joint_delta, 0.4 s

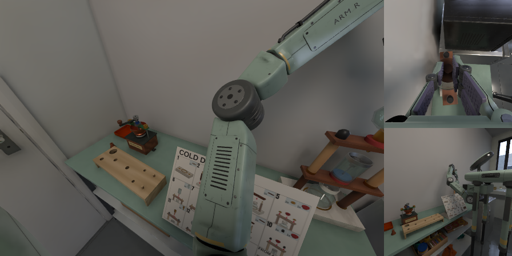R joints -17 120 56 60 -123 -96 -158, 696 -295 1272, 3 -63 -78, -100 -4 0, 17. Torso joints 601. Base. Camera 234 39 1348, 73 36 -57, 44 -90 0

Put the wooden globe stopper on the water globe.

R496499496506500501497518 B500500500
